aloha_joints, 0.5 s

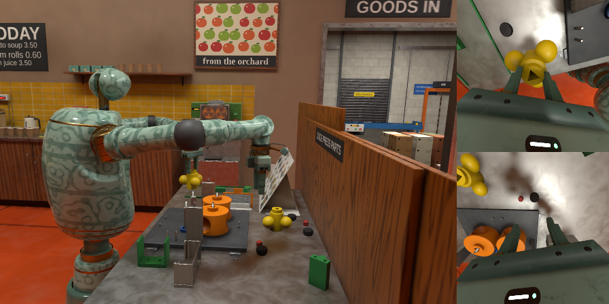R joints 113 56 -108 80 -115 109 2, 521 -405 1100, 0 -1 -100, -25 -97 1, 54. L joints 97 38 -92 103 -124 108 -29, 465 166 1045, 0 1 -100, -86 -51 0, 41. Torso joints 374. Base. Camera -40 -1369 1418, 41 90 -17, 91 -41 2
[1.694, 0.667, -1.611, 1.801, -2.161, 1.893, -0.515, 0.38, 1.979, 0.980, -1.878, 1.398, -2.013, 1.903, 0.036, 0.49, 0.374, 0.000, 0.000, 0.000]

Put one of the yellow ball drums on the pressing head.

[1.878, 0.495, -1.539, 1.757, -2.059, 2.069, -0.459, 0.29, 1.979, 0.981, -1.878, 1.399, -2.013, 1.902, 0.036, 0.49, 0.374, 0.000, 0.000, 0.000]
